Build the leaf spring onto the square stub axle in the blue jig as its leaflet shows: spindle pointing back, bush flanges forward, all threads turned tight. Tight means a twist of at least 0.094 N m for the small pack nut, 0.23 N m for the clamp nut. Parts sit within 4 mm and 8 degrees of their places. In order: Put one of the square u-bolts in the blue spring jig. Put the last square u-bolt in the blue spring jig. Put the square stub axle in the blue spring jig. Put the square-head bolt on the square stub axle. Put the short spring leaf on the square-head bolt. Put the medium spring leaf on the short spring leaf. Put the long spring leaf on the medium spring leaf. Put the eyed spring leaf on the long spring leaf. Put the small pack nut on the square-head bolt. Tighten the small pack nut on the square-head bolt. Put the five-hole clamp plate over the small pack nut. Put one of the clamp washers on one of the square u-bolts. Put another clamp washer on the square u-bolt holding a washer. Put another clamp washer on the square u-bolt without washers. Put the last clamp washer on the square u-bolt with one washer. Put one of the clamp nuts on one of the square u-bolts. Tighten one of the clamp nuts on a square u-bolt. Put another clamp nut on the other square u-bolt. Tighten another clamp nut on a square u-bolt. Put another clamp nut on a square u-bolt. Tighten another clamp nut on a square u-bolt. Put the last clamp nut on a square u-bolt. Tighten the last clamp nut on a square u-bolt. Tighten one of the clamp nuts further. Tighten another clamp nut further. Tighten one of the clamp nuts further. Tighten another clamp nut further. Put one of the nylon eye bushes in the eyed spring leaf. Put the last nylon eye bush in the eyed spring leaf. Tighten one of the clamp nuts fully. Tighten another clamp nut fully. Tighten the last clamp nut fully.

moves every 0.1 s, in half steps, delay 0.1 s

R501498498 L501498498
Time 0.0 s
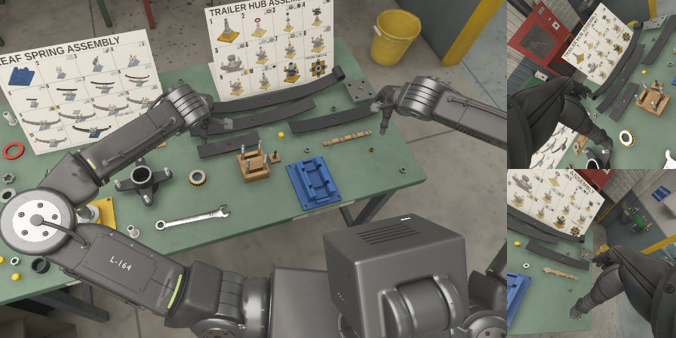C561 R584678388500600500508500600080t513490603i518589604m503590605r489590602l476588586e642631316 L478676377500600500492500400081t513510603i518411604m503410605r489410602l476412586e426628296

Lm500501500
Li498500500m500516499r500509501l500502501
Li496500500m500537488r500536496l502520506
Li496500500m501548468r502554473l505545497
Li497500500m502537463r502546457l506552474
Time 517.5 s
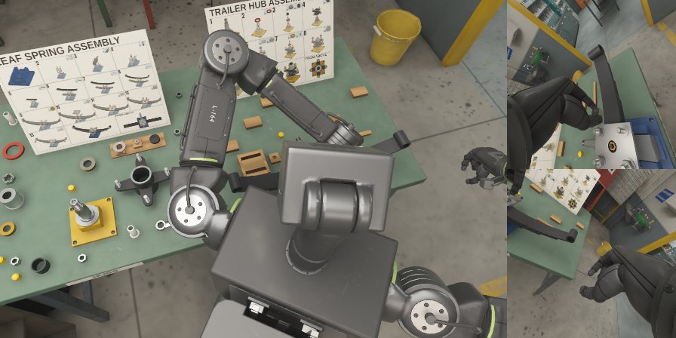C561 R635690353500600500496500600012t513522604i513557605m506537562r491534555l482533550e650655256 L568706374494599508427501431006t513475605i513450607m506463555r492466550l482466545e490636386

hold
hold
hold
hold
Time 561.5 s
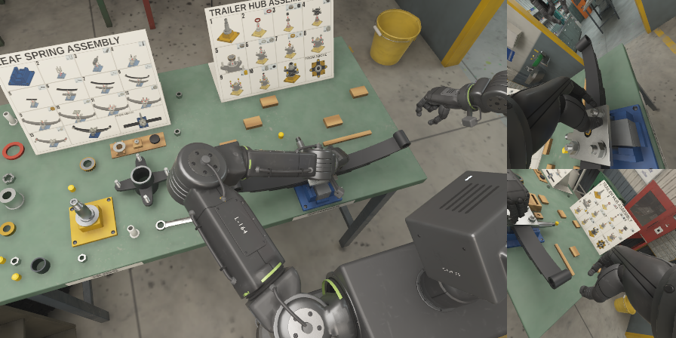C561 R619690395500600500433500574012t513522604i513557605m506537562r491534555l482533550e692655330 L561719369501600509427507432012t513478605i514445606m506463561r491465555l482467549e478648326

Lt500490498i501511498
Lt498491498
Li502509498
Lt497492498i503509498
Lt496491498
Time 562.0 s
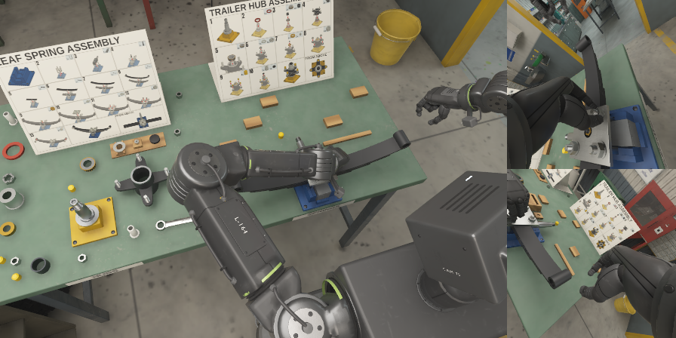C561 R619690395500600500433500574012t513522604i513557605m506537562r491534555l482533550e692655330 L561719369501600509427507432007t514475605i513448607m506463561r491465555l482467549e478648326

Lt496490498i504510497
Lt495490498
Lt496489499i503510498
Lt496489498
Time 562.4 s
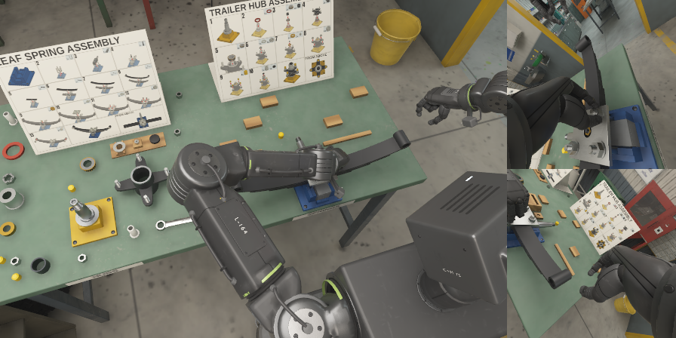C561 R619690395500600500433500574012t513522604i513557605m506537562r491534555l482533550e692655330 L561719369501600509427507432005t511475605i518451607m506463561r491465555l482467549e478648326

Lt497489498
Lt493497499i504500500
Lt491499499i505498500
Lt493500499i504496500
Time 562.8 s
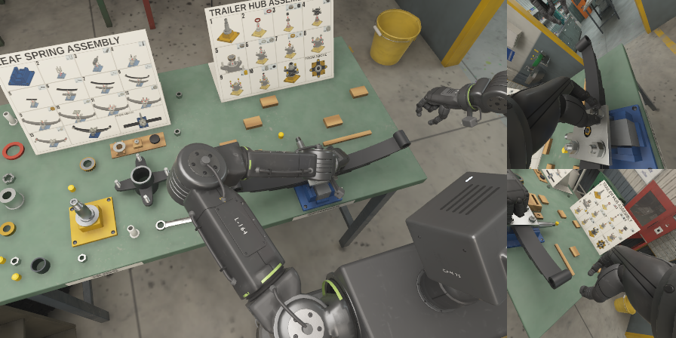C561 R619690394500600500433500574012t513522604i513557605m506537562r491534555l482533550e692655330 L561719368501600509427507432003t507474606i521453607m506463561r491465555l482467549e478648326

Lt500502499i499494500
Lt508506500i493493500
Lt512506500i488494500
Lt511503500i490498500
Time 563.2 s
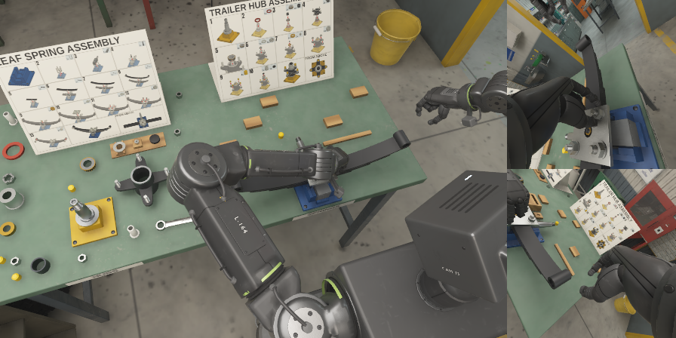C561 R619690395500600500433500574012t513522604i513557605m506537562r491534555l482533550e692655330 L561720369501600509427507432005t502474605i524449607m506463561r491465555l482467549e478648326

L499498497t507498499i495503499
Lt503492499i499508499
Lt501490498i501511498
Lt498491499
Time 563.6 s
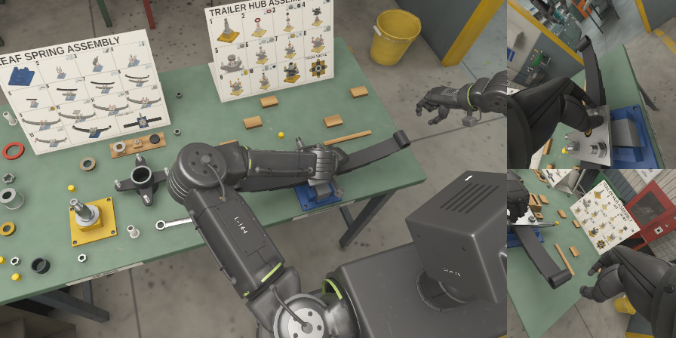C561 R619690395500600500433500574012t513522604i513557605m506537562r491534555l482533550e692655330 L561719369501600509427507432010t514477605i513447606m506463561r491465555l482467549e478648326

hold
Lt497492499i502508498
Lt497492498i503509498
Lt496491498i504509498
Lt496490498i504510498
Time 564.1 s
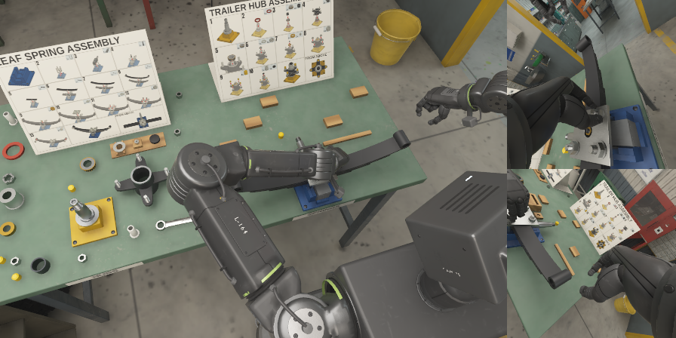C561 R619690395500600500433500574012t513522604i513557605m506537562r491534555l482533550e692655330 L561719369501600509427507432006t513475605i514449607m506463561r491465555l482467549e478648326

Lt496490498i504510497
Lt496489498i502510497
Li501510497
Lt494496500i502502500
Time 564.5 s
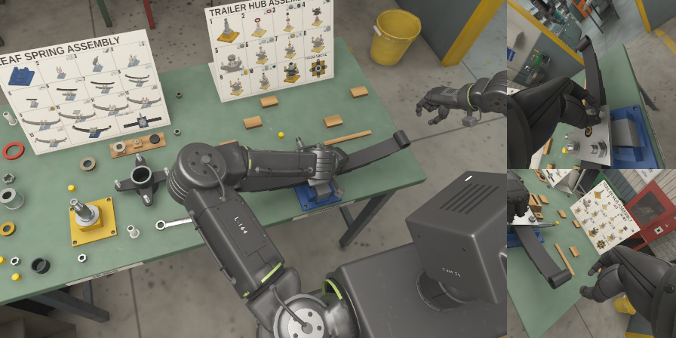C561 R619690395500600500433500574012t513522604i513557605m506537562r491534555l482533550e692655330 L561719369501600509427507432004t508474606i520452607m506463561r491465555l482467549e478648326

Lt493499499i504500500
Lt494500499i504498500
Lt499503499i500497499
Lt506505500i496493500
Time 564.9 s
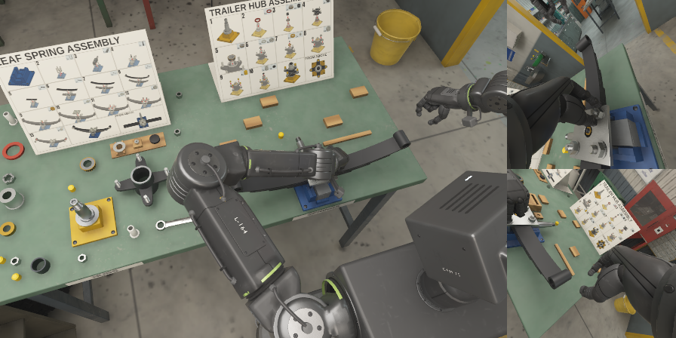C561 R619690395500600500433500574012t513522604i513557605m506537562r491534555l482533550e692655330 L561719369501600509427507432002t501473605i524453607m506463561r491465555l482467549e478648326

Lt511506500i490493499
Lt513505500i490494500
Lt509500500i493500500
Lt504495499i497506499
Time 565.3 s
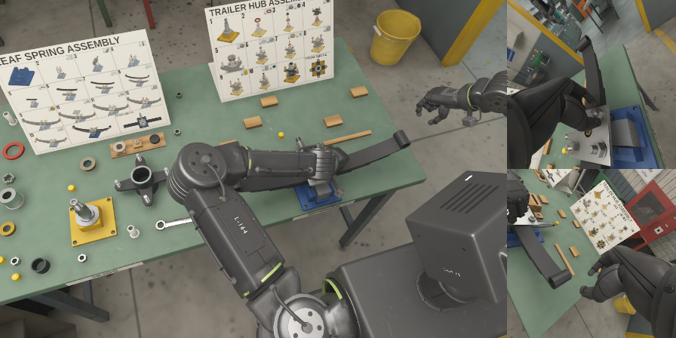C561 R619690395500600500433500574012t513522604i513557605m506537562r491534555l482533550e692655330 L561719369501600509427507432010t508477605i518446607m506463561r491465555l482467549e478648326

Lt501490499i500511499
Lt498490498i501510498
hold
Lt498491498i502509498
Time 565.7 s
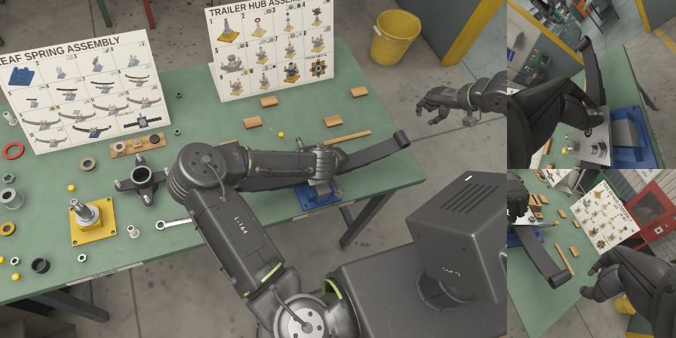C561 R619690395500600500433500574012t513522604i513557605m506537562r491534555l482533550e692655330 L561719369501600509427507432007t514476605i513449607m506463561r491465555l482467549e478648326

Lt498491498i503509498
Lt497490498i504509498
Lt496489498i504509497
Lt495489498i503510497
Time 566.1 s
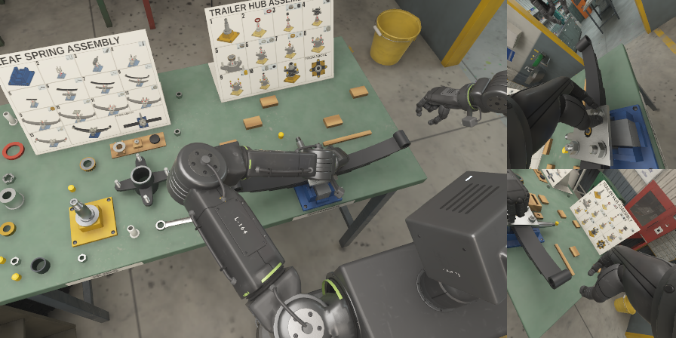C561 R619690395500600500433500574012t513522604i513557605m506537562r491534555l482533550e692655330 L561719369501600509427507432006t512476605i516450607m506463561r491465555l482467549e478648326

Lt496488498i502510497
Li501510498
Lt496496500i503503500
Lt494498500i503500500
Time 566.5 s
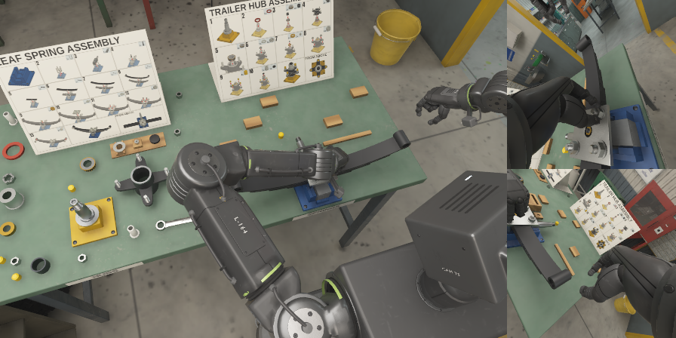C561 R619690395500600500433500574012t513522604i513557605m506537562r491534555l482533550e692655330 L561719369501600509427507432003t507473606i521452607m506463561r491465555l482467549e478648326

Lt493500499i504499499
Lt497501499i502497499
Lt503504499i498494500
Lt509506500i492492500
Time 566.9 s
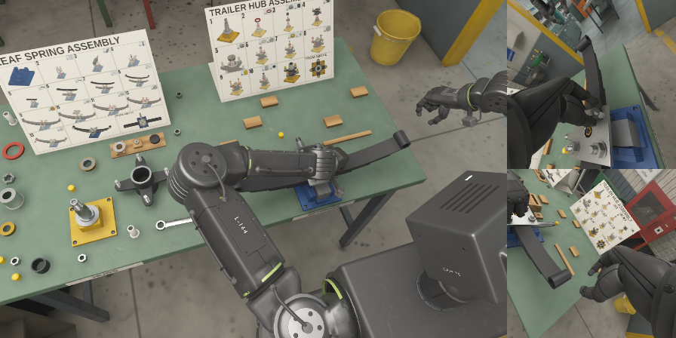C561 R619690395500600500433500574012t513522604i513557605m506537562r491534555l482533550e692655330 L561719369501600509427507432003t500473605i524453607m506463561r491465555l482467549e478648326

Lt513506500i489492500
Lt511502500i492495499
Lt506497499i496500498
Lt502492499i500506498
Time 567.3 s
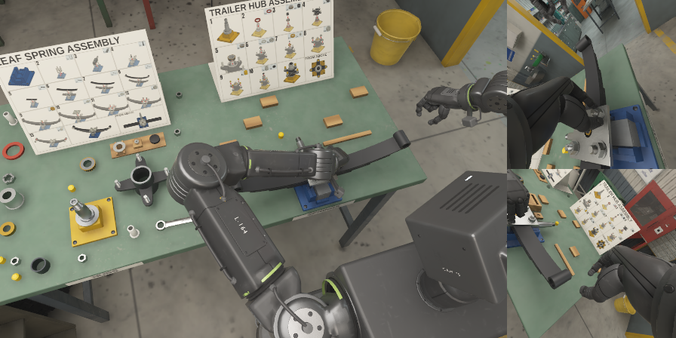C561 R619690395500600500433500574012t513522604i513557605m506537562r491534555l482533550e692655330 L561719369501600509427507432010t513479605i514448607m506463561r491465555l482467549e478648326

Lt500489498i501509497
Lt498491498
hold
Lt497491498i502509498
Lt497491499i503509498
Lt496490499i504509498
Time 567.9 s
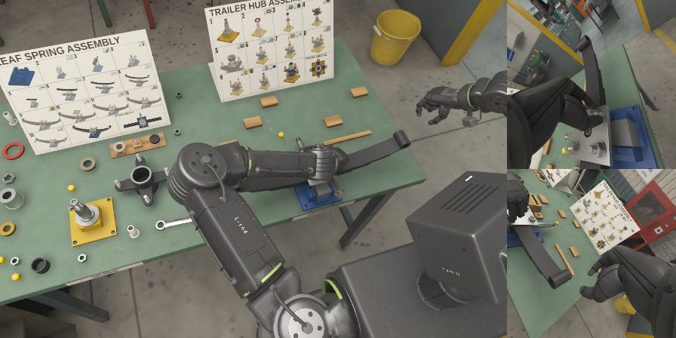C561 R619690395500600500433500574012t513522604i513557605m506537562r491534555l482533550e692655330 L561719369501600509427507432007t513476605i514449607m506463561r491465555l482467549e478648326

Lt496489498i504510497
Lt495488498i503510498
hold
Lt499489498i500510497
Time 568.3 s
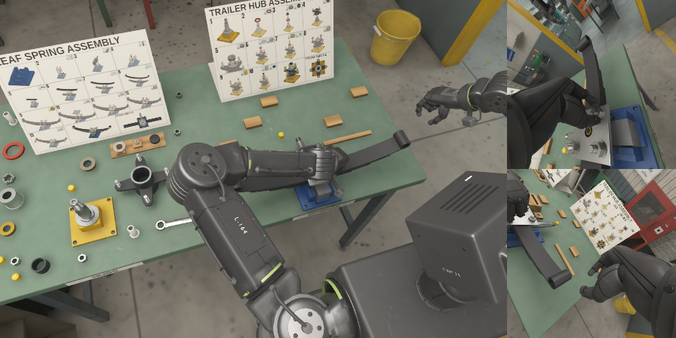C561 R619690395500600500433500574012t513522604i513557605m506537562r491534555l482533550e692655330 L561719369501600509427507432004t508474605i520452607m506463561r491465555l482467549e478648326

Lt495497499i502501499
Lt493499499i504499499
Lt494500499i503498500
Lt500503500i500496500
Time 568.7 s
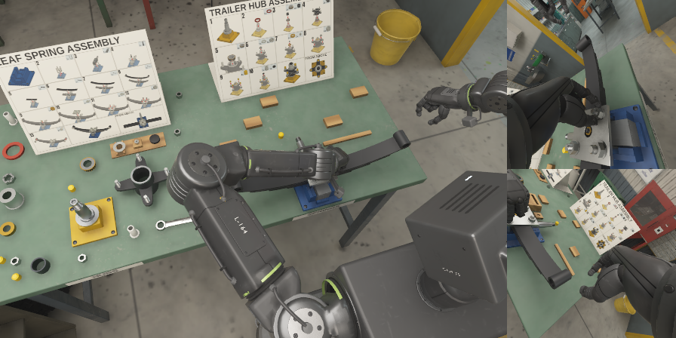C561 R619690395500600500433500574012t513522604i513557605m506537562r491534555l482533550e692655330 L561719369501600509427507432003t502473605i524452606m506463561r491465555l482467549e478648326

Lt507506500i494494500
Lt512506500i489494500
L499500497t512504500i490496500
Lt508499500i494501500
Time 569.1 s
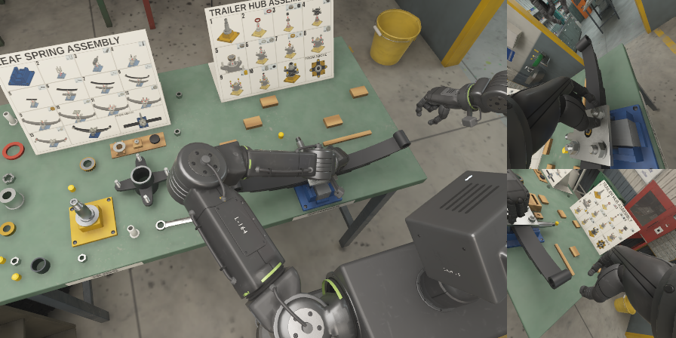C561 R619690395500600500433500574012t513522604i513557605m506537562r491534555l482533550e692655330 L561719369501600509427507432011t509478605i517446607m506463561r491465555l482467549e478648326

Lt503494499i498507499
Lt500490498i500511498
Lt498490498i501510498
hold
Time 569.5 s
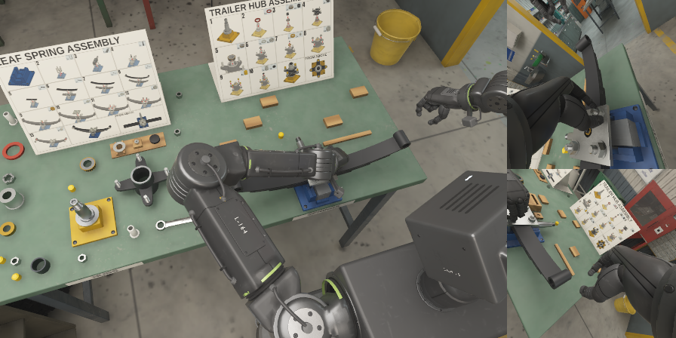C561 R619690395500600500433500574012t513522604i513557605m506537562r491534555l482533550e692655330 L561719369501600509427507433008t514476605i513449607m506463561r491465555l482467549e478648326

Lt498491498i502509498
Lt497491498i503509498
Lt497490498i504509498
Lt496489498i504510497
Lt496489498
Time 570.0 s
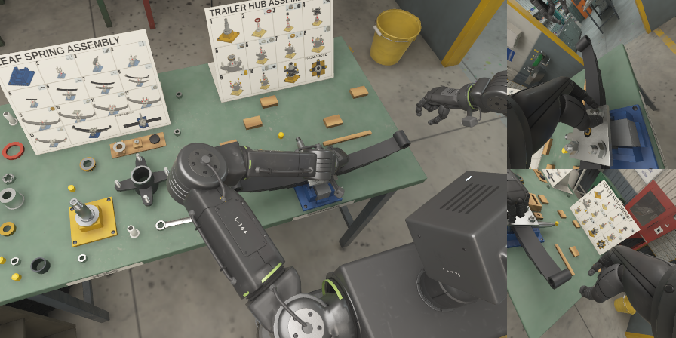C561 R619690395500600500433500574012t513522604i513557605m506537562r491534555l482533550e692655330 L561719369501600509427507432007t512476605i516450607m506463561r491465555l482467549e478648326

Lt496488499i502510498
Lt498488499
Lt495496500i503502500
Lt494499499i504500500
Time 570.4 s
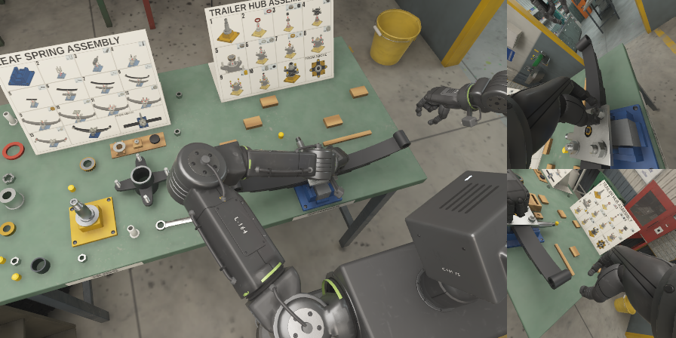C561 R619690395500600500433500574012t513522604i513557605m506537562r491534555l482533550e692655330 L561719369501600509427507432003t506473606i521452607m506463561r491465555l482467549e478648326

Lt494500499i505498500
Lt498502499i502497500
Lt504505500i496494500
Lt510506500i490492500
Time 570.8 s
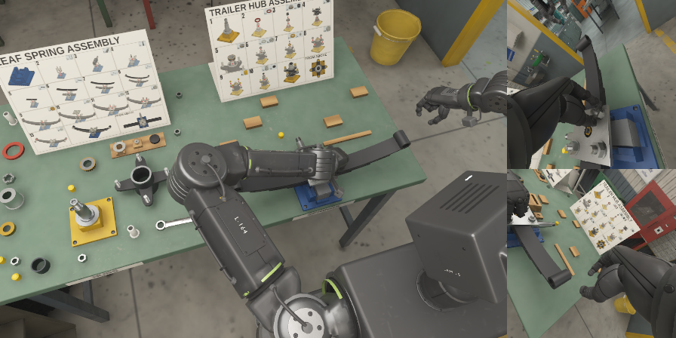C561 R619690395500600500433500574012t513522604i513557605m506537562r491534555l482533550e692655330 L561719369501600509427507432003t501474605i524453607m506463561r491465555l482467549e478648326

Lt513505500i489493500
Lt510501499i493496499
Lt505496499i497502499
Lt501491498i500506498
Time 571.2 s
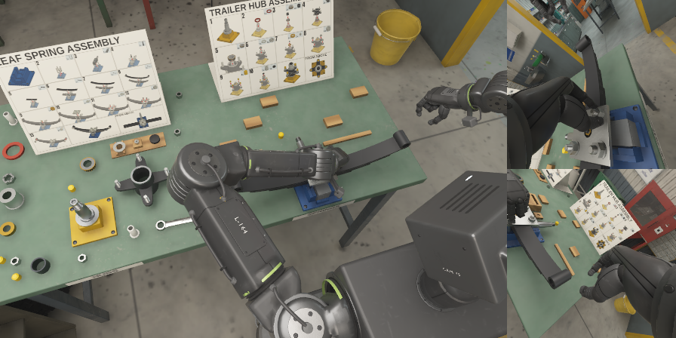C561 R619690395500600500433500574012t513522604i513557605m506537562r491534555l482533550e692655330 L561719369501600509427507433010t514478605i514449607m506463561r491465555l482467549e478648326

Lt500490499i501508498
Lt498491499
Li501507498
Lt497491498i502507498
Lt496490498i503508498
Lt495489498
Lt495488498i503508498
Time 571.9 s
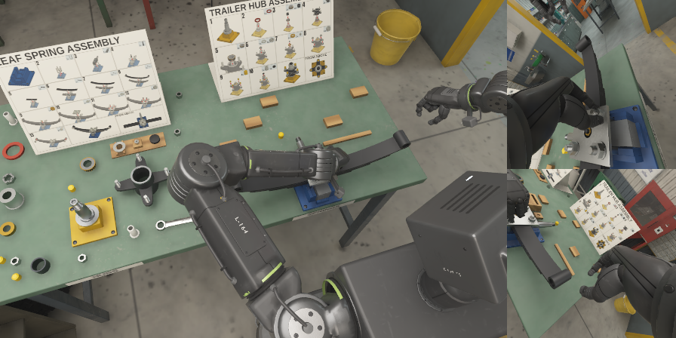C561 R619690395500600500433500574012t513522604i513557605m506537562r491534555l482533550e692655330 L561719369501600509427507432007t513476606i515451607m506463561r491465555l482467549e478648326

Li502508498
Lt496487498i502509498
hold
Lt492496499i504500500
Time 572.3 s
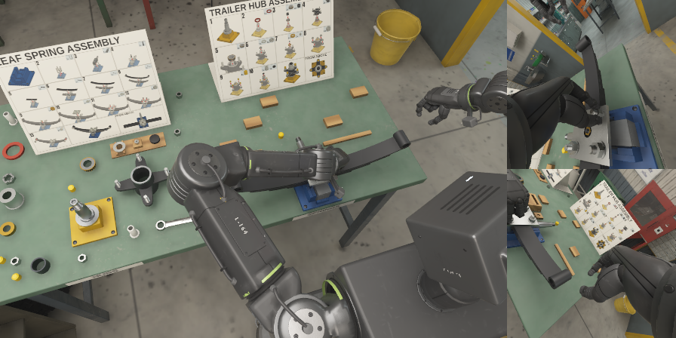C561 R619690394500600500433500574012t513522604i513557605m506537562r491534555l482533550e692655330 L561719369501600509427507432005t510475606i519453607m506463561r491465555l482467549e478648326

Lt490498499i505497500
Lt492499499i503497500
L499498497t500504499i498495500
Lt508506499i492493500
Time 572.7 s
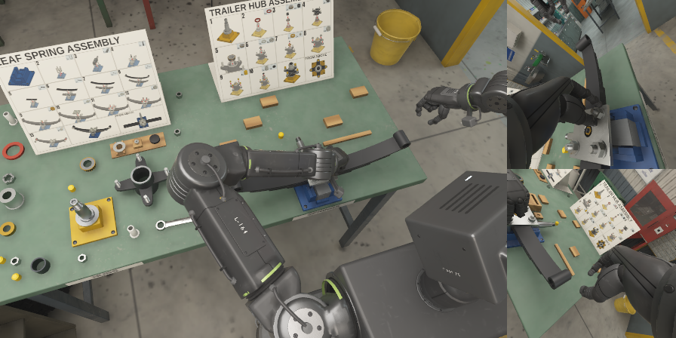C561 R619690395500600500433500574012t513522604i513557605m506537562r491534555l482533550e692655330 L561720369501600509427507432003t501473606i525452607m506463561r491465555l482467549e478648326

Lt512506500i488494500
Lt511503500i491498500
Lt507498499i495503499
Lt503492499i499508499
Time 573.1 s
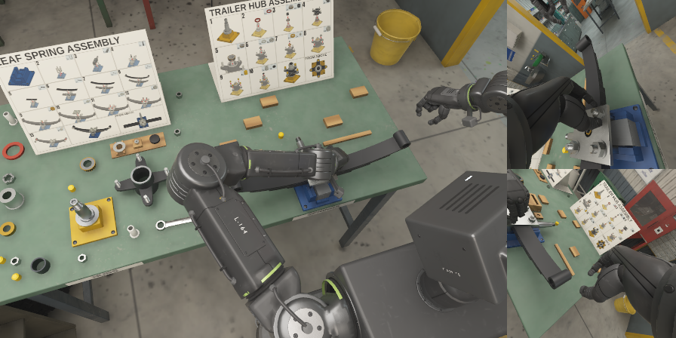C561 R619690395500600500433500574012t513522604i513557605m506537562r491534555l482533550e692655330 L561719369501600509427507432012t511479605i514445607m506463561r491465555l482467549e478648326

Lt501490498i501510498
Lt498491498i501510498
hold
Lt497492498i502509498
Lt496491498i503509497
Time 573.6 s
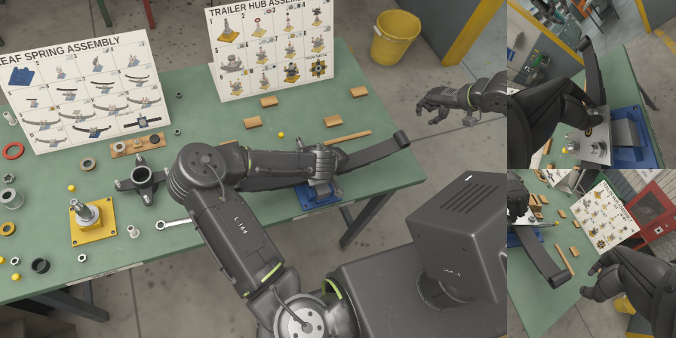C561 R619690395500600500433500574012t513522604i513557605m506537562r491534555l482533550e692655330 L561719369501600509427507432007t514475605i513448607m506463561r491465555l482467549e478648326

Li504510497
Lt495490498i504510497
Lt495489499i504511498
hold
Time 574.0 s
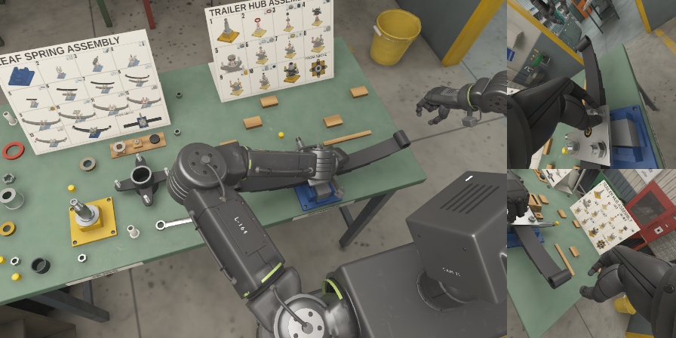C561 R619690395500600500433500574012t513522604i513557605m506537562r491534555l482533550e692655330 L561719369501600509427507432006t512475605i517450606m506463561r491465555l482467549e478648326

Lt496489498i501509498
Lt492496499i503501500
Lt490499499i504499500
Lt490499499i505497500
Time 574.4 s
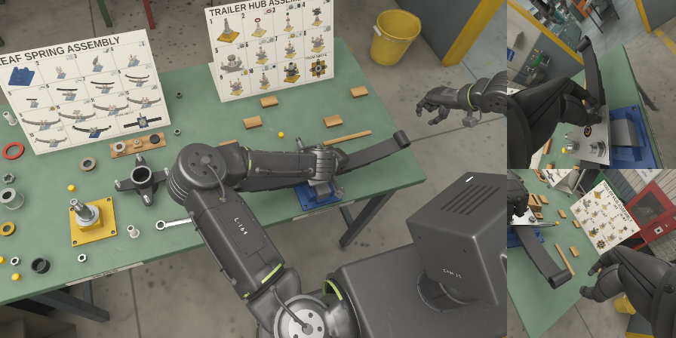C561 R619690394500600500433500574012t513522604i513557605m506537562r491534555l482533550e692655330 L561719368501600509427507432003t510474606i521453607m506463561r491465555l482467549e478648326

L501498498t498502499i501496500
Lt505505500i495494500
Lt511506500i489494500
Lt512505500i489495500
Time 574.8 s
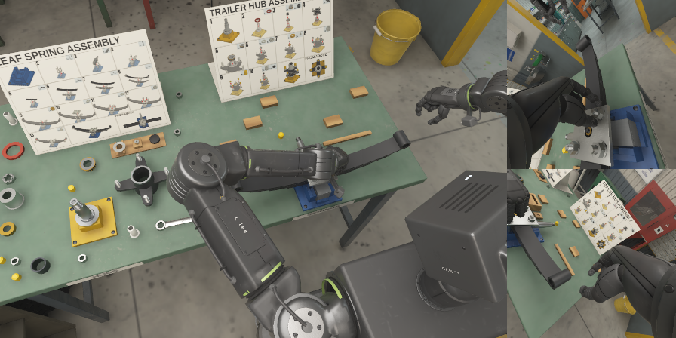C561 R619690395500600500433500574012t513522604i513557605m506537562r491534555l482533550e692655330 L561719369501600509427507432005t501474605i525450607m506463561r491465555l482467549e478648326

Lt509500499i493500500
Lt504494499i497506499
Lt501490498i500511498
Lt498491498i501510498
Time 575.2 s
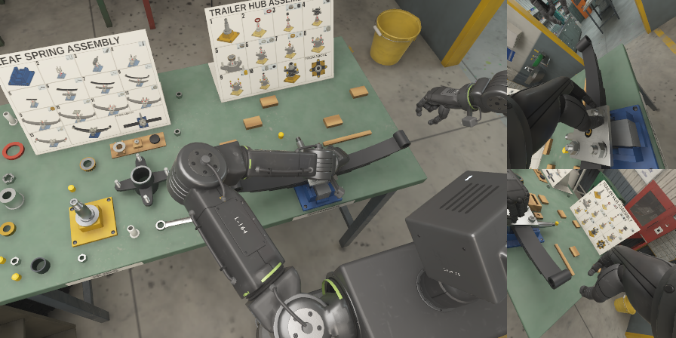C561 R619690395500600500433500574012t513522604i513557605m506537562r491534555l482533550e692655330 L561719369501600509427507432009t514477605i513447607m506463561r491465555l482467549e478648326

hold
Lt498492498i502509498
Lt497492499i503509498
Lt496491499i504509498
Li504510497
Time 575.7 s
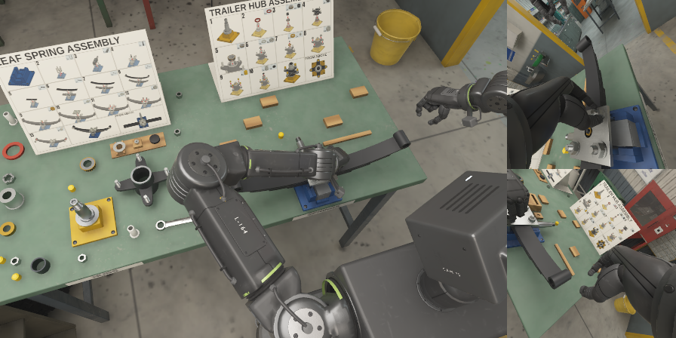C561 R619690395500600500433500574012t513522604i513557605m506537562r491534555l482533550e692655330 L561719369501600509427507432006t513475605i514449607m506463561r491465555l482467549e478647326

Lt495490498i503510497
Lt495489498i502509498
hold
Lt492496499i503501500
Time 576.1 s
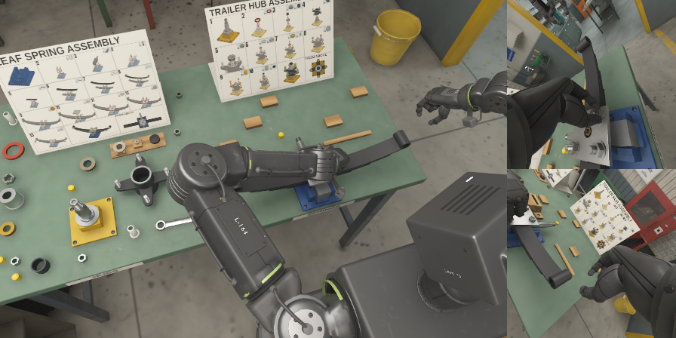C561 R619690394500600500433500574012t513522604i513557605m506537562r491534555l482533550e692655330 L561719368501600509427507432003t510474606i520454607m506463561r491465555l482467549e478647326

Lt491498499i504498500
Lt489500499i505497500
L497500501t494500499i503496500
Lt503504499i498494500
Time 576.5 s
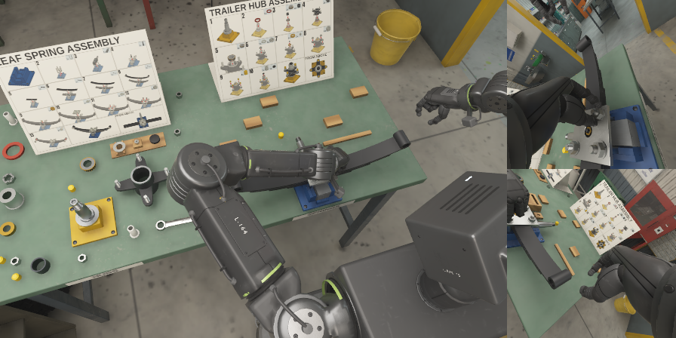C561 R619690395500600500433500574012t513522604i513557605m506537562r491534555l482533550e692655330 L561719369501600509427507432003t501473605i524452607m506463561r491465555l482467549e478647326

Lt510505499i492493500
Lt513505499i488495500
Lt510502500i491499500
Lt505497500i495504500
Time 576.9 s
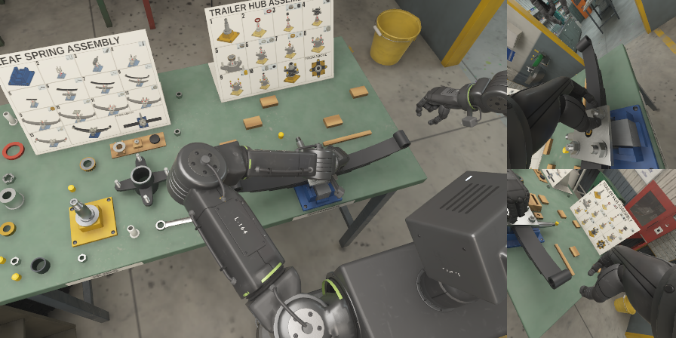C561 R619690395500600500433500574012t513522604i513557605m506537562r491534555l482533550e692655330 L561719369501600509427507432011t511478605i515445607m506463561r491465555l482467549e478647326

Lt502492499i500509499
Lt500490498i501511498
Lt498492498
hold
Lt497492499i502508498
Lt497492499i504509498
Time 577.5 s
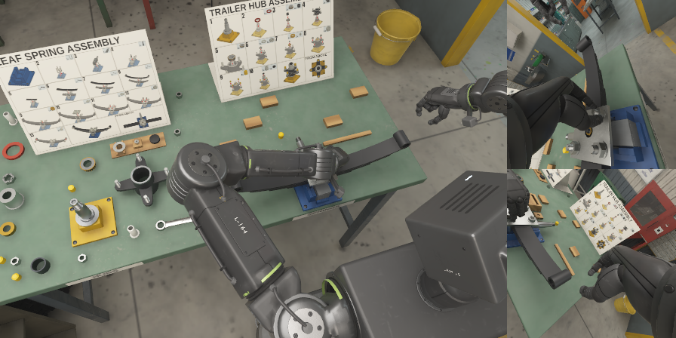C561 R619690395500600500433500574012t513522604i513557605m506537562r491534555l482533550e692655330 L561719369501600509427507432006t513475605i513449607m506463561r491465555l482467549e478647326

Lt496491499
Lt495490498i504510497
Li503510497
Lt496489498i502509498
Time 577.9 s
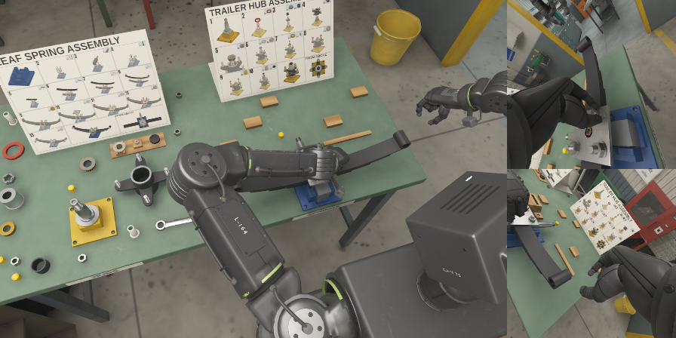C561 R619690394500600500433500574012t513522604i513557605m506537562r491534555l482533550e692655330 L561719369501600509427507432004t511474606i517451607m506463561r491465555l482467549e478647326

hold
Lt492497499i503499500
Lt490500499i505496500
hold
